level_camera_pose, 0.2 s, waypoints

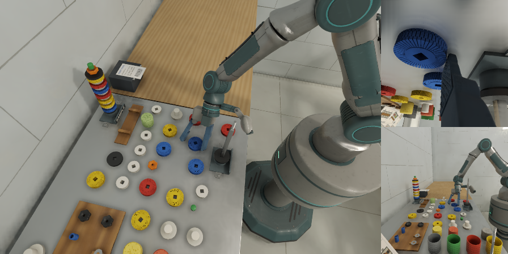R 73 695 374, -15 82 -56, 92 -9 -38, 72. Camera 714, 3 83 55, 100 -4 0
R518674343485582444592491462072

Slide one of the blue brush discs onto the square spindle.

R518674344485581444592491462042
